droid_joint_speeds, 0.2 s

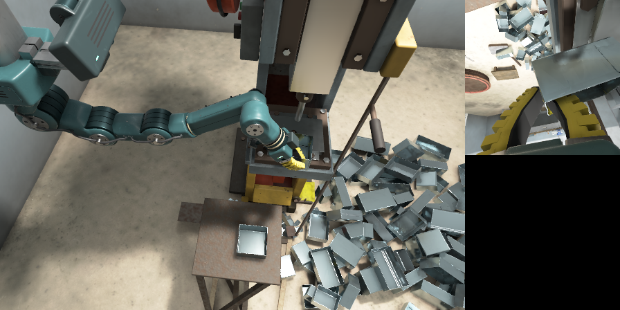R joints -5 58 18 41 -4 -79 5, 714 -12 344, 63 -1 -77, 1 100 -1, 0. Torso joints 55. Camera 557 -499 1109, -5 54 -84, 99 10 1

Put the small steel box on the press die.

[-0.19, -0.18, 0.02, 0.09, -0.12, 0.05, 0.18, 1.00, 0.000]
